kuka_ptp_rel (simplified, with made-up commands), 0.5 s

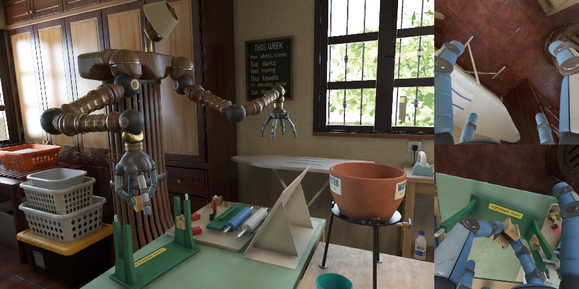R joints 92 71 -90 100 72 -93 -51, 524 -655 226, 0 0 -100, 53 85 0, 22, tips 0 -22 177, 116 0 177, 0 20 177, -117 0 176. L joints -14 66 75 100 -67 -108 13, 607 564 299, 0 0 -100, 4 -100 0, 195, tips 0 110 179, 110 0 179, 0 -110 179, -110 0 179. Torso joints 521. Base. Camera 1314 -1426 596, -50 85 -17, 86 51 -4

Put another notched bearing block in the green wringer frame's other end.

R: PTP_REL {A1 -6.33, A2 6.11, A3 3.25, A4 -18.77, A5 5.80, A6 1.85, A7 -30.67}
R: GRIP(7.6)
L: PTP_REL {A1 0.05, A2 0.05, A3 -0.05, A4 0.01, A5 -0.04, A6 -0.06, A7 -0.05}
